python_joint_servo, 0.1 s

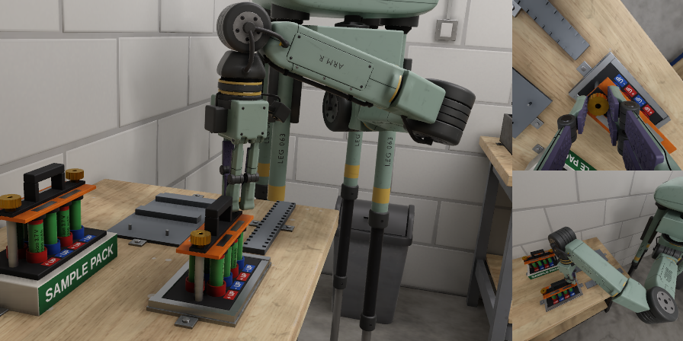R joints -10 96 71 93 83 108 162, 646 -309 916, 0 0 -100, 92 39 0, 24. Torso joints 579. Base. Camera 1444 -400 1165, -96 15 -25, 14 99 6
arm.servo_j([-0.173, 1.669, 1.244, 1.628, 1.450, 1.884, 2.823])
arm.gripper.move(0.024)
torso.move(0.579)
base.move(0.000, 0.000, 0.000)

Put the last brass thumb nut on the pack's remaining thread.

arm.gripper.move(0.034)
